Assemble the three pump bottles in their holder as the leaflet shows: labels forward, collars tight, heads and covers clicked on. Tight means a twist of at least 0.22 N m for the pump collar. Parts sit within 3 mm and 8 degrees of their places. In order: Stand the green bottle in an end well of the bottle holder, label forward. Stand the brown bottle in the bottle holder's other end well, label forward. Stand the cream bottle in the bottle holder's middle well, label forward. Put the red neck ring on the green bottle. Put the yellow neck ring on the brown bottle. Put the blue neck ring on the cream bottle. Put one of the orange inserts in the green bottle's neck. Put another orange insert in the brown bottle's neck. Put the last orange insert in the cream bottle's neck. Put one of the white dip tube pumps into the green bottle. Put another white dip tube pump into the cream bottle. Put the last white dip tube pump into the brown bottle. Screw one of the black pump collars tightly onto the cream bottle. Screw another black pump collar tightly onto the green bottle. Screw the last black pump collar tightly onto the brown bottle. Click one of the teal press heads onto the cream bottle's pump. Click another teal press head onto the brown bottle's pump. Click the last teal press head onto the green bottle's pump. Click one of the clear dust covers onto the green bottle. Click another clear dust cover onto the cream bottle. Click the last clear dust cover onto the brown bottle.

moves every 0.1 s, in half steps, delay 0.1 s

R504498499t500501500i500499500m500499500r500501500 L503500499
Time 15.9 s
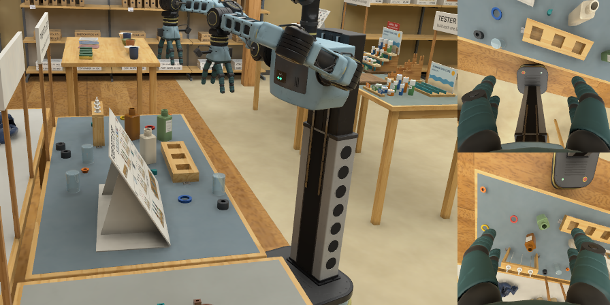C521 R446602775500600500551500414112t519434631i519566631m481566631r481434631e505559822 L496605680501600500450500586112t519566631i519434631m481434631r481566631e552561629

R501498492500498500500t500512500i500488500m500488500r500512500 L511500493500498500500
R499500478500496500500 L521504482500496500500
R495510460500492500500t500511500i500489500m500489500r500511500 L541508461500490500500
R491526442500486500500t500510499i500490499m500490499r500510499 L562512439500484500500
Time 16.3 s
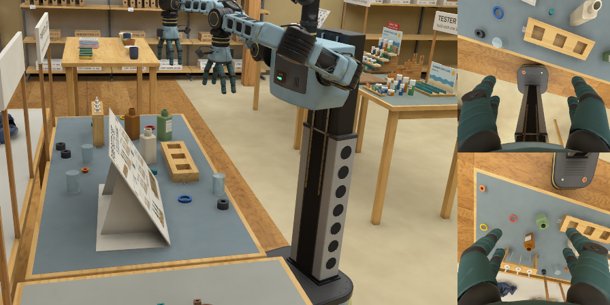C521 R445603772500600500552500415093t519446631i519555632m481555632r481445632e504557820 L499605678500600500447500585112t519566631i519434631m481434631r481566631e555561626

R488558437500476500500t500511500i500490500m500490500r500510500 L586518418500478500500
R491592442499468502500t500511500i500489500m500489500r500511500 L603522400500470500500
R494616458499464502500t500504500i500494500m500494500r500506500 L614524392500464500500
R498622474497464501500t500513499i500480499m500480499r500520499 L619524389501458498500e640528426
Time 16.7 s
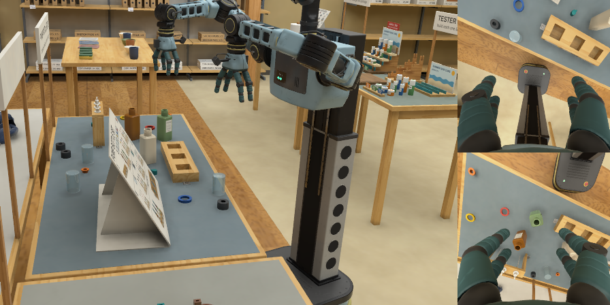C521 R442617762501600501566500425070t519457631i519544631m481544631r481456631e498556814 L514609662499600500434499575112t519566631i519434631m481434631r481566631e572564611

R501614485497468501500t500504500i500494500m500494500r500506500 L622524388499456497500e650532440
R502600494497474501500t500514498i500480497m500480497r500520497 L620526387499454497500
R503582497499484502500t500495500i500506500m500506500r500494500 L620526387499454497500
R503566499499492502500 L620526387499452497500
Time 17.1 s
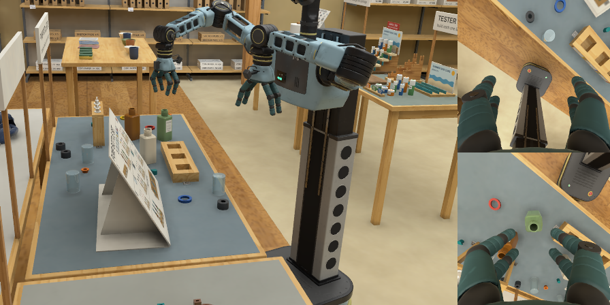C521 R442635760501600501577500436046t519467630i519530630m481530630r481470630e494561813 L534613642498600500417498555112t519566631i519434631m481434631r481566631e600572602

R503550499 L621526385499454496500
R502534501 L621526385499454496500
R502520501 L620526387499458497500
L617526390499460497500
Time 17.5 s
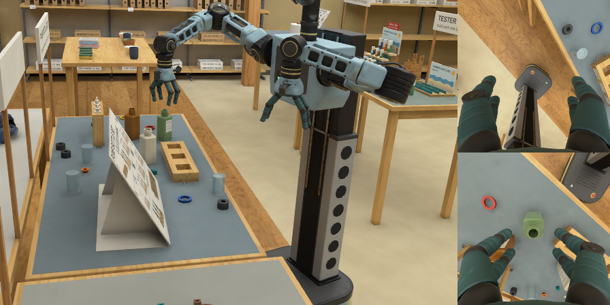C521 R442642760500600501578500437065t519459631i519540631m481540631r481460631e493562812 L555618622499600501405498531112t519566631i519434631m481434631r481566631e627583605

L606524402499466497500
L593520416497474497500e573542551
Re501506504 L571514436497482497500
R501500503 L553510453499488497500
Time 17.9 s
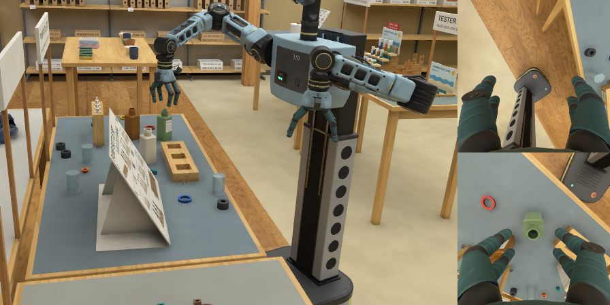C521 R442642760500600500578500437065t519459631i519540631m481540631r481460631e492562812 L571622607499600501401499515112t519566631i519434631m481434631r481566631e643592615

L531506471499492497500
L518502485
hold
hold
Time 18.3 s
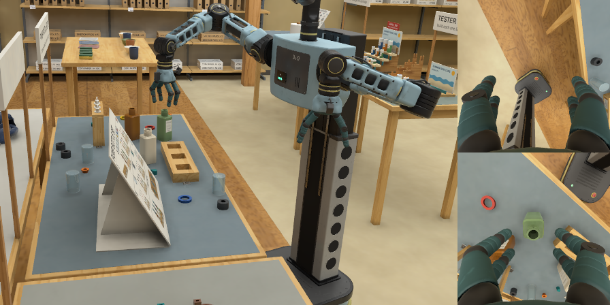C521 R442643760500600500578500437065t519459631i519540631m481540631r481460631e492563812 L575623603500600500401500511112t519566631i519434631m481434631r481566631e646594617

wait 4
R504498501
hold
hold
R501498503
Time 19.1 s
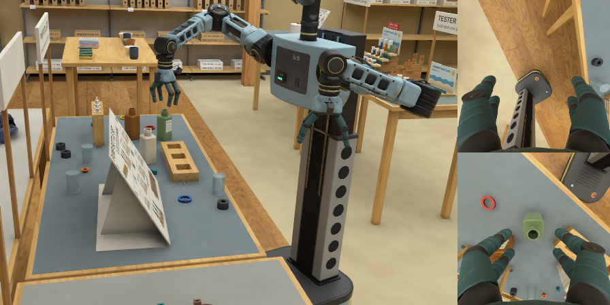C521 R442642760500600500578500437065t519459631i519540631m481540631r481460631e493563812 L575623603500600500401500511112t519566631i519434631m481434631r481566631e646594617

hold
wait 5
R502516501
R502536501
R502570501
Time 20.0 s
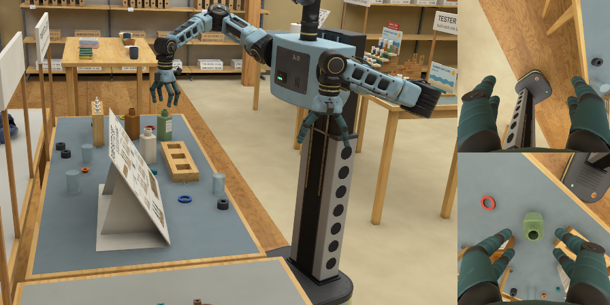C521 R442645760500600501578500437065t519459631i519540631m481540631r481460631e492564812 L575623603500600500401500511112t519566631i519434631m481434631r481566631e646594617

R499594502497500501500
R499600502
R501590503
R501566503
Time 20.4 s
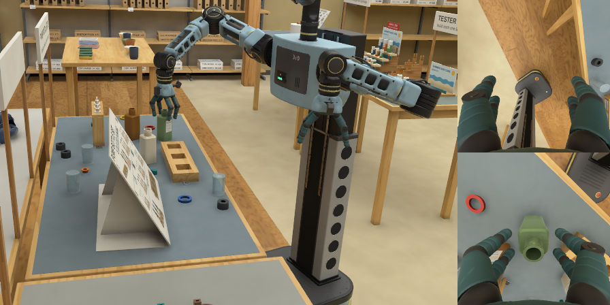C521 R442661760500600500578500437065t519459631i519540631m481540631r481460631e487567808 L575623603500600500401500511112t519566631i519434631m481434631r481566631e646594617

R504544501
R502524501
R502510501
hold
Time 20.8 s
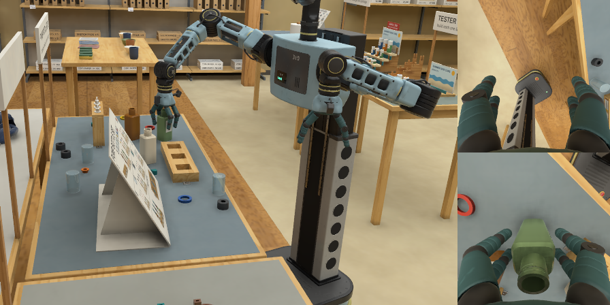C521 R442667760500600500578500437065t519459631i519540631m481540631r481460631e486569806 L575623603500600500401500511112t519566631i519434631m481434631r481566631e646594617

Rt500505500i500495500m500495500r500505500
hold
Rt500505500
Rt500505500i500495500m500495500r500505500
Rt500505500i500495500m500495500r500505500
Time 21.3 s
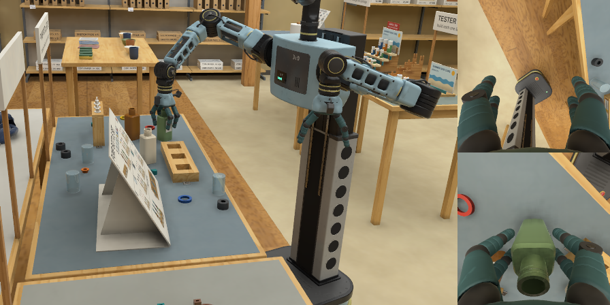C521 R442667760500600500578500437055t519465631i519536631m481536631r481464631e486569806 L575623603500600500401500511112t519566631i519434631m481434631r481566631e646594617

Rt500505500i500495500m500495500r500505500
Rt500505500i500495500m500495500r500505500
Rt500505500i500495500m500495500r500505500
Rt500503500i500494499m500494499r500506499
Rt500510498i500482496m500483496r500517496
Rt500518495i500472491m500472491r500528491
Rt500520494i500469489m500469489r500531489
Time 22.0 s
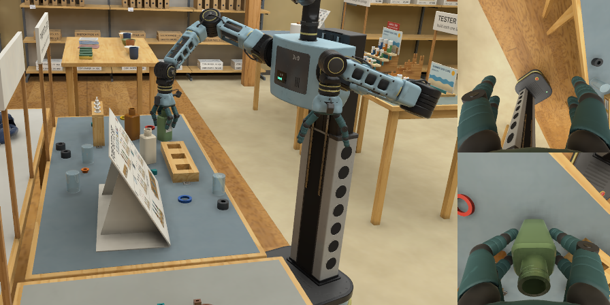C521 R442667760500600500578500437044t519471631i519530631m481530631r481470631e486569806 L575623603500600500401500511112t519566631i519434631m481434631r481566631e646594617

Rm500470490
Rr500529490
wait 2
R502488501
R502474501500498500500
R505450493499488497500
R507430479499474497500
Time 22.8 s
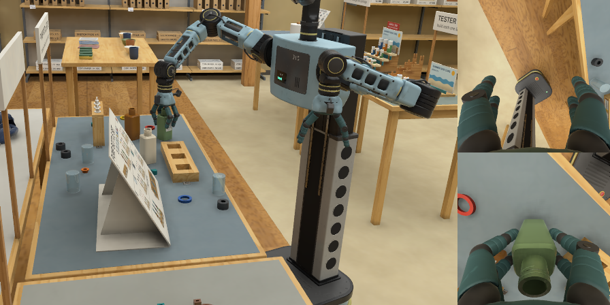C521 R442665760500600500578500438044t519471631i519530631m481530631r481470631e487567807 L575623603500600500401500511112t519566631i519434631m481434631r481566631e646594617

R518420449496454494500
R528422421494436494500
R534438395492426493500
R537456388490424492500
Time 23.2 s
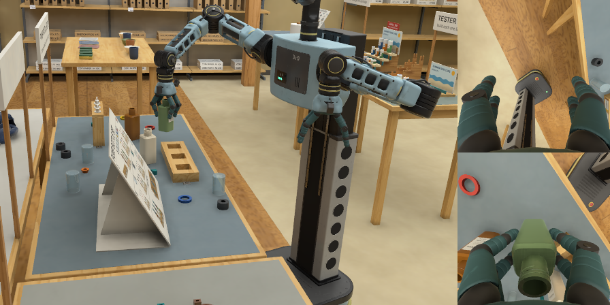C521 R445652750503600497593496463044t519471631i519530631m481530631r481470631e487563804 L575622603500600500401500511112t519566631i519434631m481434631r481566631e646594617

R538474392490430492500
R534486404489440494500e473500444
R529494417491450495500 L503498503
R525500428491460497500
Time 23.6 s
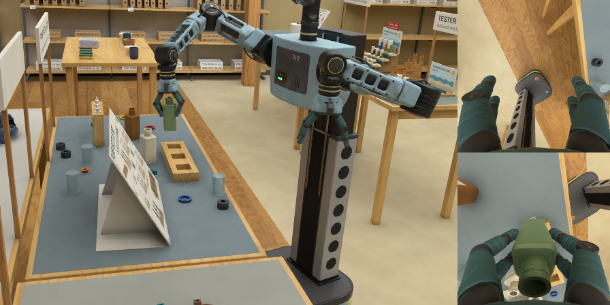C521 R451647732509600495600491502044t519471631i519530631m481530631r481470631e482561794 L575623603500600500401500511112t519566631i519434631m481434631r481566631e646593617

R522506436492466497500
R520514441492472497500
R515528458494480498500
R507538479
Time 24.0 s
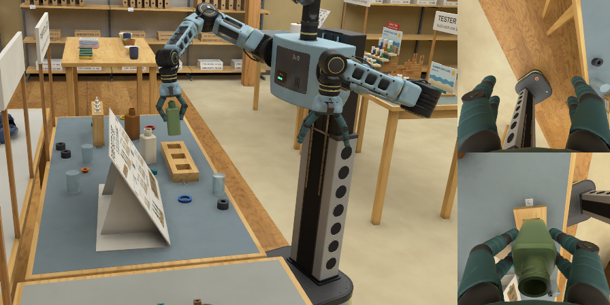C521 R455649721512599494597490523044t519471631i519530631m481530631r481470631e479562786 L575623603500600500401500511112t519566631i519434631m481434631r481566631e646593617

R502536494
R502528501
hold
R503506503
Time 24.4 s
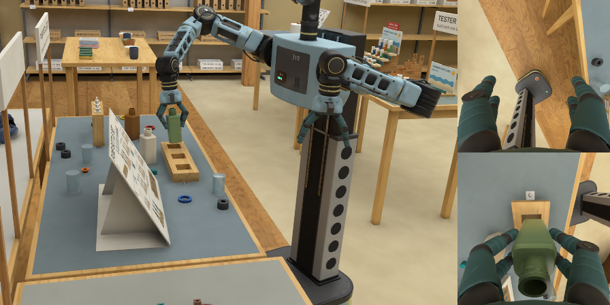C521 R455655719512599493596490525044t519471631i519530631m481530631r481470631e478564784 L575623603500600500401500511112t519566631i519434631m481434631r481566631e646594617

hold
R501500503
hold
hold
hold
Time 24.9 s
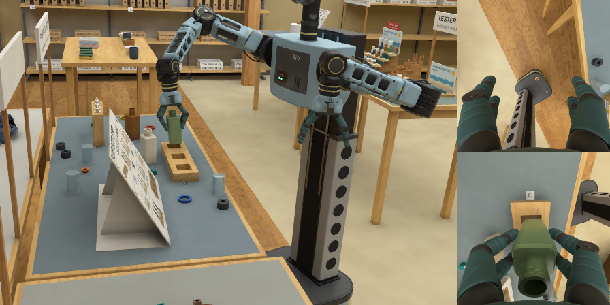C521 R455655719512599493596490525044t519471631i519530631m481530631r481470631e478564784 L575623603500600500401500511112t519566631i519434631m481434631r481566631e646593617

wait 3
R501500503
R499506502500498500500
R499510502
R499512502
R499514502
R499512504
